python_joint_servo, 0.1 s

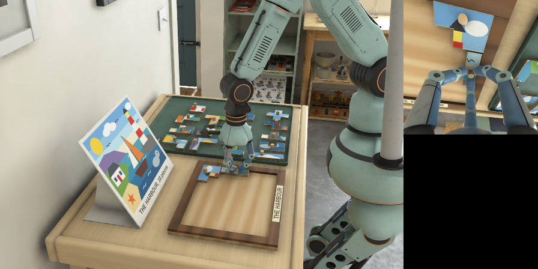R joints -37 28 119 -7 29 144, 324 259 37, -1 0 -100, -18 -98 0, 17, tips 0 -17 146, 15 8 146, -14 8 146. Torso joints 291. Base. Camera 8 1284 729, 33 -81 -48, -93 -38 -1
arm.servo_j([-0.643, 0.493, 2.069, -0.130, 0.499, 2.505])
arm.gripper.move(0.017)
arm.move_thumb(0.000, -0.017, 0.146)
arm.move_index(0.015, 0.008, 0.146)
arm.move_middle(-0.014, 0.008, 0.146)
torso.move(0.291)
base.move(0.000, 0.000, 0.000)

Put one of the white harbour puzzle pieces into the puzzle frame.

arm.gripper.move(0.021)
arm.move_thumb(0.000, -0.019, 0.146)
arm.move_index(0.016, 0.009, 0.147)
arm.move_middle(-0.016, 0.009, 0.146)
